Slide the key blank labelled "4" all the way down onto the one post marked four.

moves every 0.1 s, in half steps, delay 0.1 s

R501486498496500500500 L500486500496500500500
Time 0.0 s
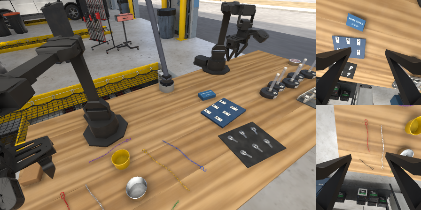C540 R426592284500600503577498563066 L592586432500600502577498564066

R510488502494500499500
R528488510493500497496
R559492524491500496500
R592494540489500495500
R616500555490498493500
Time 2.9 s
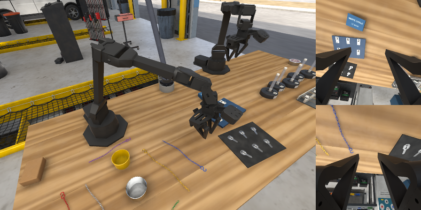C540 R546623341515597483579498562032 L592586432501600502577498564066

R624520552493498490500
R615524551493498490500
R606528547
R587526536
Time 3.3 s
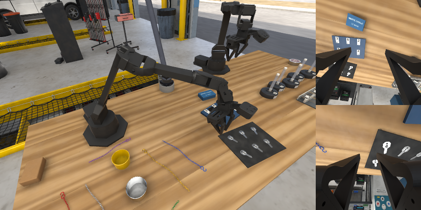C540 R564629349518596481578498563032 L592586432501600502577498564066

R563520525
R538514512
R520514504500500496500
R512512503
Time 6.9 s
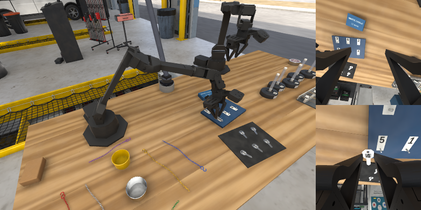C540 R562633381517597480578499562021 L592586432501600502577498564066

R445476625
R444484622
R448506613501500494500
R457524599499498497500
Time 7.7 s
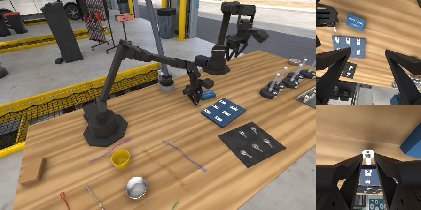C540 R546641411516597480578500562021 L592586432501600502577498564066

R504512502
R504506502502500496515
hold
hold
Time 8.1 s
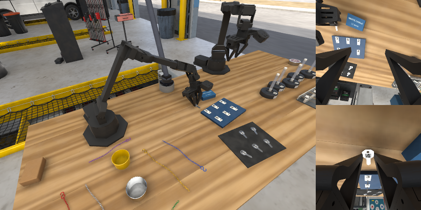C540 R546644411516596479579500562029 L592586432501600502577498564066

R508502506502500496500
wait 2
R514472508503500493500
R516444507507500490500
R510422498506500492500
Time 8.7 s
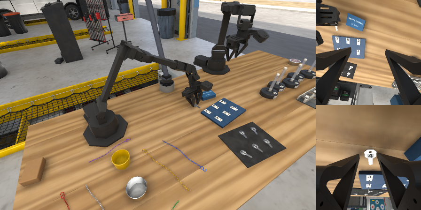C540 R546644411515596479579501562035 L592586432501600502577498564066

R497402486 L496488498495500502497
R481390470 L487500494494500499500
R463390455 L471518485493500497494
R449400447 L446542479492500494500
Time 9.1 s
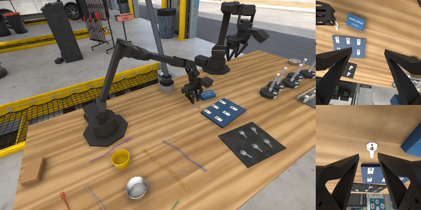C540 R543634409516597480579500562036 L591586431501600501577499564059

R442406444 L421562470490502493495
R434414441 L405574463488502493500
R428420440 L398580458486502492494
R424424438 L397580455484502491500
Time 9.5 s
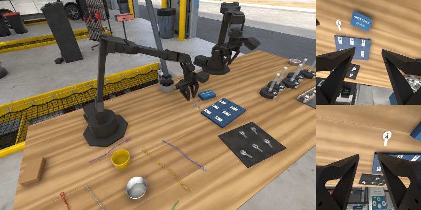C540 R533623400517597480579499562036 L580597426505600497576499565048

R424426438500500496500 L398580453484502493495
R428432440 L402580455484502493500
R436440448 L402578455483500495495
R450454459 L406580456483500495500
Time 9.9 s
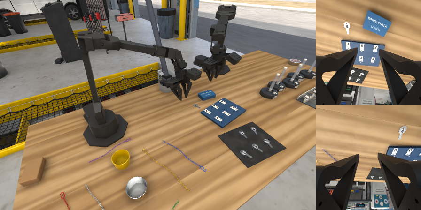C540 R522615391516597480579500562036 L565612420510599491576498565037

R466466472 L408582460483500495496
L417582459485502495500
R492480492 L429576462485502495500
L451562472488502497500
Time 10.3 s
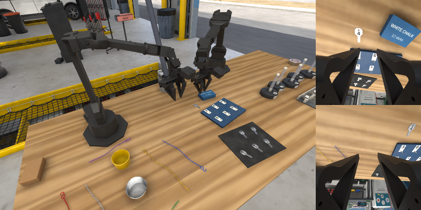C540 R516612387516597480579500562036 L552628414514598485576499565032

R500482496 L470546485494502499500
L482530490
L488518493
L492510494
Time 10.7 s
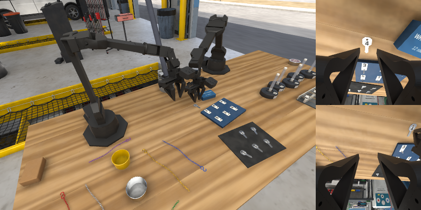C540 R516612386516597480579500562036 L548638413516597483576499565032

L495506496
hold
hold
hold
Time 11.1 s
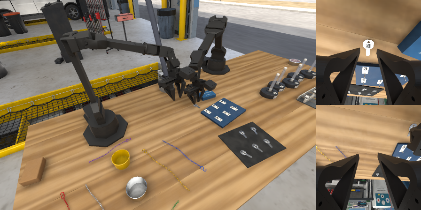C540 R516612386516597480579500562036 L548640412515597482576499564032

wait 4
L495500498
L494508499
L492514499
L492512499
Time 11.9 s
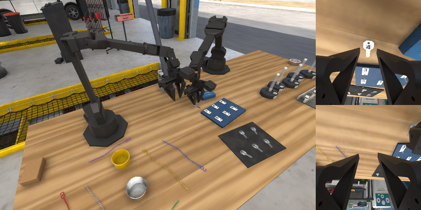C540 R516612386516597480579500562036 L548642412516597483576499565032

L491506500
L491502500
hold
hold
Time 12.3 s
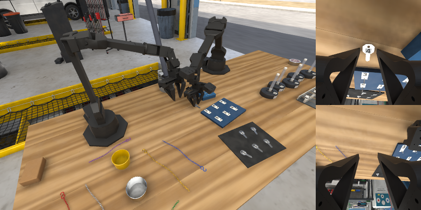C540 R516612386516597480579500562036 L548644412516597482576500565032

L494494499497500501468
hold
hold
hold
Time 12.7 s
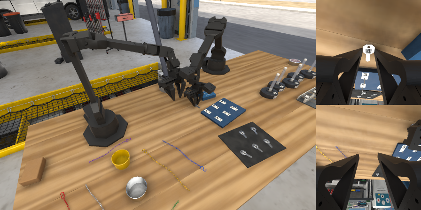C540 R516612386516597480579500562036 L548644412516597482576500565021

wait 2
L501462492495502502500
L513430486493502506500
L540402478494504504500
L571382468494504504500
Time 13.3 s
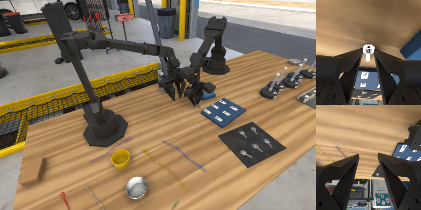C540 R516612386516597480579500562036 L549641412515597483578499563021

L603386455494504504500
L620398446494504504500
L625408439492504503500
L625416439489504504500
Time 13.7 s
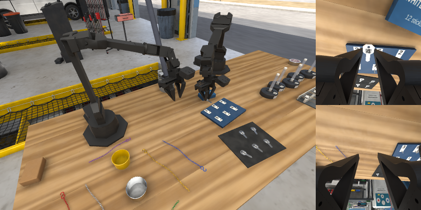C540 R516612386516597480579500562036 L566630406515597483580498560021

L624434436489506504500
L624456436492506503500
L622474442493506501500
L612490449493504501500
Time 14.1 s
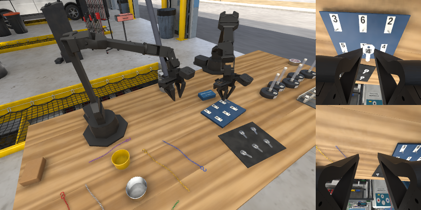C540 R516612386516597480579500562036 L586626398514597482583498556021

L587510466496502500500
L559518480497502501500
L534520491
L518520499
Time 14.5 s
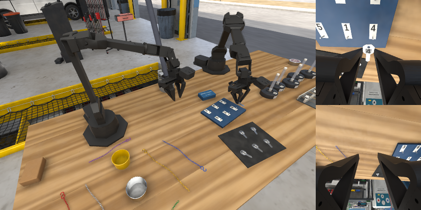C540 R516612386516597480579500562036 L597630395514597482583498555021

L512514499
L511506496
hold
hold
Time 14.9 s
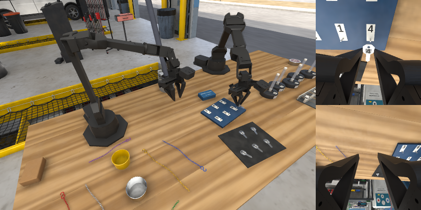C540 R516612386516597480579500562036 L598633395514597482584498555021

L508492497
hold
hold
hold
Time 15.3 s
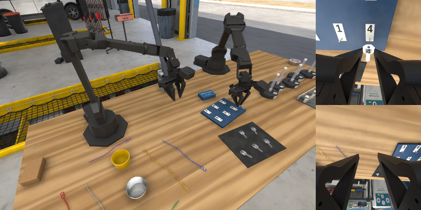C540 R516612386516597480579500562036 L598633395514597482584498555021

hold
L507492494
L509498495
L510504498
L510508498
L507506499
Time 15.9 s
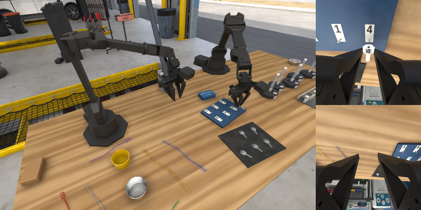C540 R516612386516597480579500562036 L599635396514597482584498555021

L505504498
hold
hold
hold
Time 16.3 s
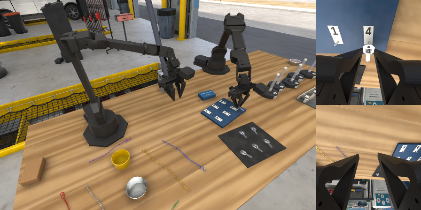C540 R516612386516597480579500562036 L599637396514597482584498555021

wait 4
L503494493
L501498492
L501502492
L501500492
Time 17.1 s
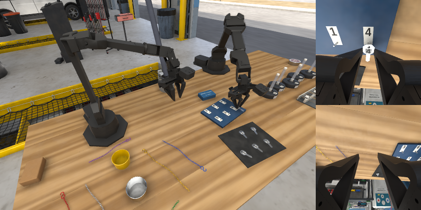C540 R516612386516597480579500562036 L599638396514597482584498555021

L501498494
hold
hold
hold
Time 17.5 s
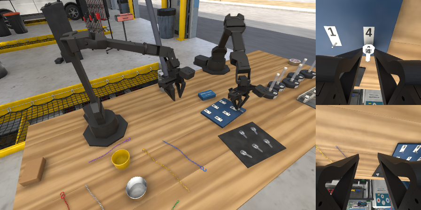C540 R516612386516597480579500562036 L599639396514597482584498555021

hold
L501494494
L501498492
L500500489
L501498487
L499494487
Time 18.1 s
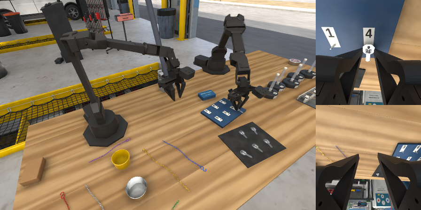C540 R516612386516597480579500562036 L599641396514598483584498555021

L499490487496498500515
hold
hold
hold
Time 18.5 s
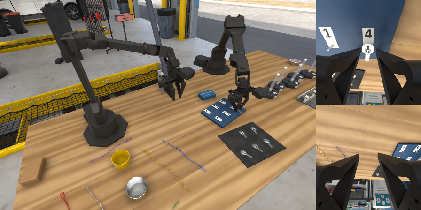C540 R516612386516597480579500562036 L599641396514598484583497555036

L495488487
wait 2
L489462484492502503500
L485436485488502501500
L482406490
L482378496
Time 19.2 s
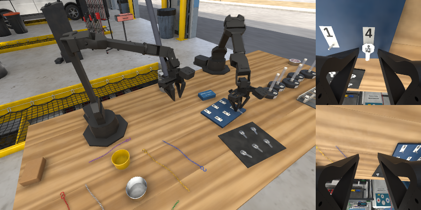C540 R516612386516597480579500562036 L599640396514598484583497555036

L481358505
L480356511
L480372511
L482392507
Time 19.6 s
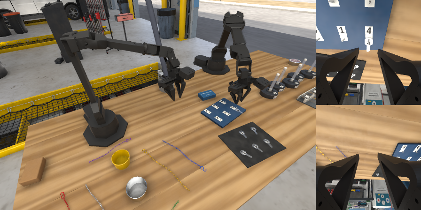C540 R516612386516597480579500562036 L597626398515597483583497556036

L485420500
hold
hold
L492456492489502504500
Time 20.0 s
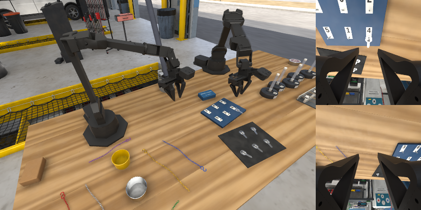C540 R516612386516597480579500562036 L596619399515597483583497555036

hold
hold
L495456491
hold
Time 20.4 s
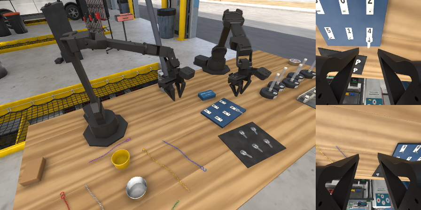C540 R516612386516597480579500562036 L596619399514598483583498555036

hold
hold
hold
hold
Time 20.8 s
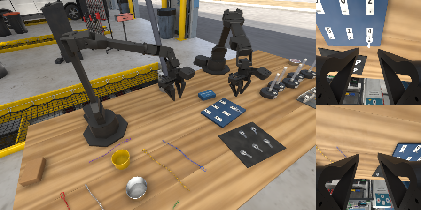C540 R516612386516597480579500562036 L596619399514598483583498555036

hold
hold
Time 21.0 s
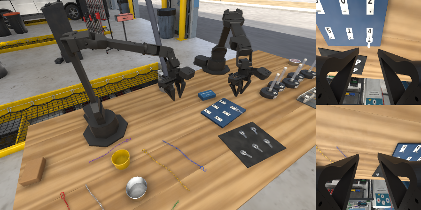C540 R516612386516597480579500562036 L596619399514598483583498555036

hold
hold
hold
hold
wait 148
done
